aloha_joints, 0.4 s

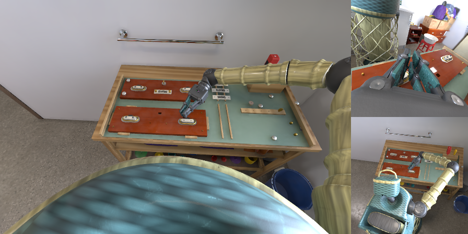R joints 92 23 60 92 -12 -78 -116, 558 73 103, -85 42 -30, 45 89 -3, 8. Torso joints 662. Base. Camera 120 16 699, 55 13 -82, 22 -97 0
[1.608, 0.403, 1.039, 1.597, -0.211, -1.364, -2.021, 0.07, 0.662, 0.000, 0.000, 0.000]

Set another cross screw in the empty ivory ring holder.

[1.602, 0.407, 1.043, 1.597, -0.219, -1.367, -2.041, 0.00, 0.662, 0.000, 0.000, 0.000]
